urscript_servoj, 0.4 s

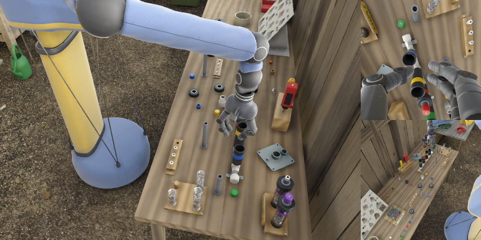R joints 97 55 -117 82 -70 9 -39, 797 -543 195, -4 4 -100, -92 39 5, 30, tips 0 -27 176, 15 25 178, -15 26 178. Torso joints 874. Base. Camera 719 -1338 1019, -11 70 -70, 99 16 0
servoj([1.6852, 0.9565, -2.0350, 1.4358, -1.2280, 0.1589, -0.6867])
rq_move(205)
set_thumb([0.000, -0.027, 0.176])
set_index([0.015, 0.025, 0.178])
set_middle([-0.015, 0.026, 0.178])
set_torso([0.874])
set_base([0.000, 0.000, 0.0000])

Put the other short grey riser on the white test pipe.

servoj([1.6286, 1.0362, -2.0204, 1.3536, -1.1995, 0.1415, -0.6209])
rq_move(204)
set_base([0.000, 0.000, -0.0005])
